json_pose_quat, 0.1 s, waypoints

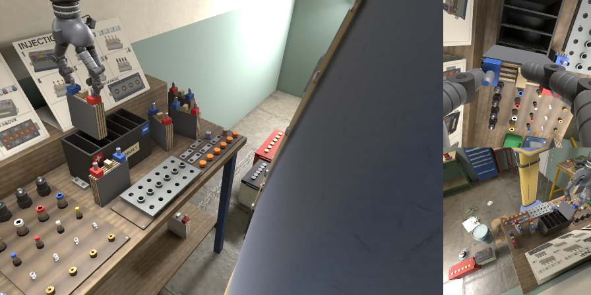R 797 -281 1153, 1 -1 -100, -100 -3 -1, 64, tips 0 -49 176, 15 13 172, -15 61 178. Base. Camera 133 282 1565, 29 -74 -61, -90 -43 9
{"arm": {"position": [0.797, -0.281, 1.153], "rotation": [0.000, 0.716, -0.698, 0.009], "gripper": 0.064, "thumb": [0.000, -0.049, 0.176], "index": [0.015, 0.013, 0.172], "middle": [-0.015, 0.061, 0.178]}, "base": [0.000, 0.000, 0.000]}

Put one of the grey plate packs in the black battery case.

{"arm": {"position": [0.794, -0.237, 1.147], "rotation": [-0.002, 0.714, -0.700, 0.006], "gripper": 0.050, "thumb": [0.000, -0.018, 0.169], "index": [0.015, 0.014, 0.172], "middle": [-0.015, 0.017, 0.171]}, "base": [0.000, 0.000, -0.001]}
